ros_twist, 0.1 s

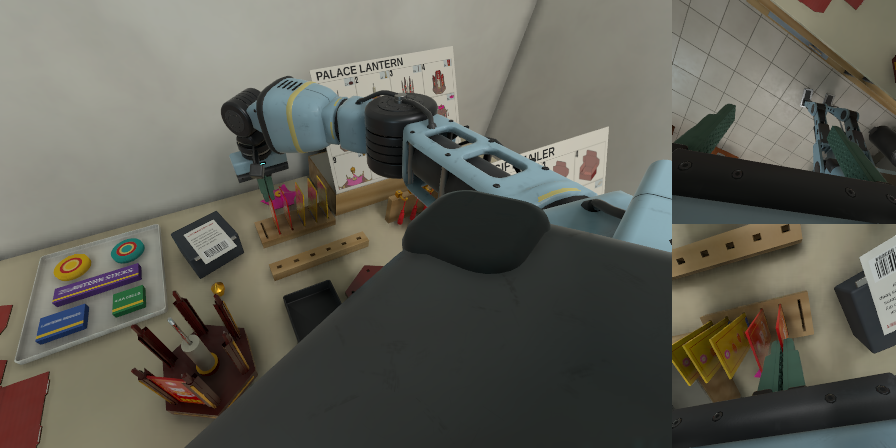R 631 -335 913, -1 -4 -100, 35 94 -4, 2. L 280 403 1147, 0 0 -100, 0 -100 0, 110. Base. Head -45 46. Camera 124 -57 1395, 49 -49 -72, -71 -71 0

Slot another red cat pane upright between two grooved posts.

right_twist: {linear: {x: -0.010, y: 0.023, z: 0.144}, angular: {x: -0.02, y: 0.00, z: -0.04}}
right_gripper: {position: 0.000}
left_twist: {linear: {x: 0.000, y: 0.000, z: 0.000}, angular: {x: 0.00, y: 0.00, z: 0.00}}
left_gripper: {position: 0.110}
cmd_vel: {linear: {x: 0.000, y: 0.000}, angular: {z: 0.00}}
head: {pan: 0.00, tilt: 0.00}
